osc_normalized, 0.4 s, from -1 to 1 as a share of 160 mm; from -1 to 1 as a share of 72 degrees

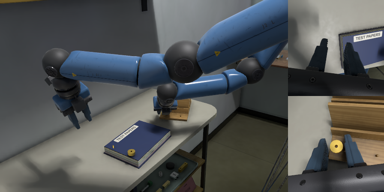R 574 -101 834, 28 -65 -71, -92 -40 0, 34. L 725 273 964, 8 -33 -94, -47 -84 25, 33. Base. Camera 271 812 1336, 36 -84 -41, -93 -38 -5

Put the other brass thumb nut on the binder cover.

[0.005, -0.003, -0.008, 0.001, -0.006, 0.006, 1.00, 0.000, 0.000, 0.000, 0.000, 0.000, 0.000, 0.29, 0.000, 0.000, 0.000]
